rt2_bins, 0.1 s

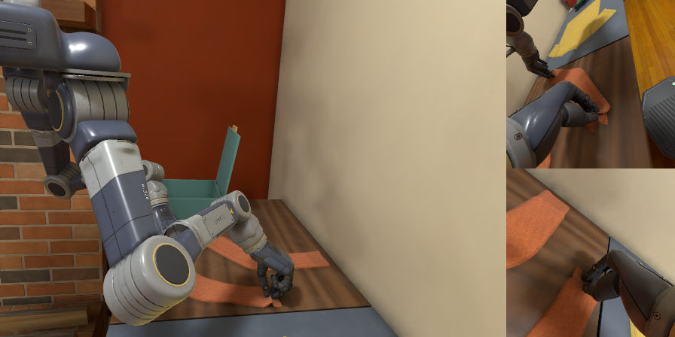R 441 -328 796, 0 1 -100, 82 -57 0, 0, tips 15 35 125, 24 49 125, 6 50 125, -10 40 66, -22 39 59. L 297 -51 797, 0 -1 -100, 1 100 -1, 0, tips 15 -39 126, 25 -51 126, 7 -52 126, -10 -40 66, -21 -39 60. Base. Camera -106 -829 1270, 65 72 -24, 75 -65 8

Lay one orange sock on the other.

0 128 128 132 128 128 128 255 128 128 128 128 128 128 128 128 128 128 128 128 128 128 128 128 128 132 128 128 128 255 128 128 128 128 128 128 128 128 128 128 128 128 128 128 128 128 128 128
